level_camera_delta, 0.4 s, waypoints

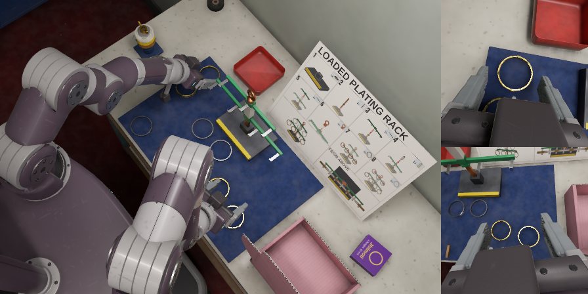R 27 1193 294, 46 72 51, 74 0 -67, 80. L -43 1330 710, 49 78 38, 62 0 -79, 80. Base. Camera 1387, 1 94 34, 100 -1 0

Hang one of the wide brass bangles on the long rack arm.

R488624483500500501500 L500500500 B500500500
